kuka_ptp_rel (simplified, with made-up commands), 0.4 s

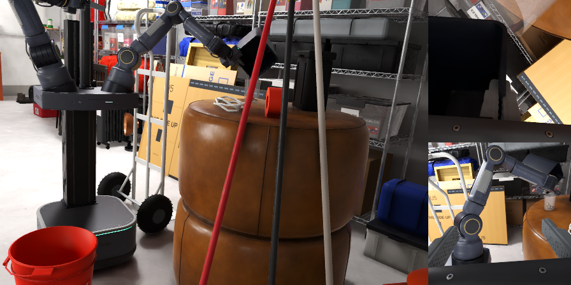R joints 20 14 26 94 54 98 78, 353 -69 1305, -37 92 -13, 93 37 -3, 110. L joints 54 24 24 88 76 -75 -18, 345 711 1121, -24 90 -36, -61 -43 -67, 3. Torso joints 553. Camera 1950 -503 1163, -81 54 -23, 54 84 8

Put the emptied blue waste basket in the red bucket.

L: PTP_REL {A1 -1.98, A2 1.94, A3 -1.23, A4 -0.03, A5 -2.98, A6 -3.51, A7 0.08}
L: GRIP(0.0)
